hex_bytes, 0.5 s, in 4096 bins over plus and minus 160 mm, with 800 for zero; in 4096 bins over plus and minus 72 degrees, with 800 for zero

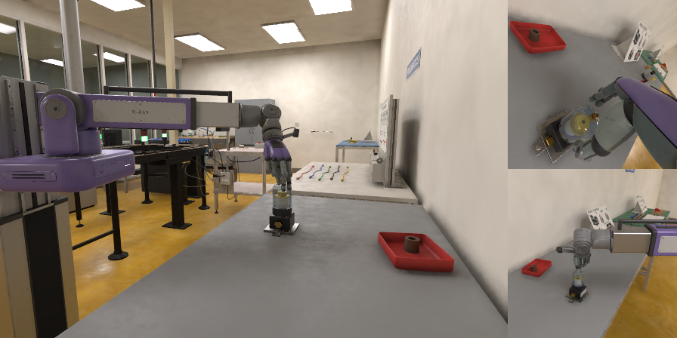R 85 170 867, 0 100 0, 16 0 -99, 71, tips 15 5 122, 24 90 123, 6 91 123, -9 31 78, -18 32 70. Base. Camera 312, 0 14 99, 100 1 0

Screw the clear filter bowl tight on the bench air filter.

7F87FB5478118706883D3800800800800800800800800800800800800800800800800800800
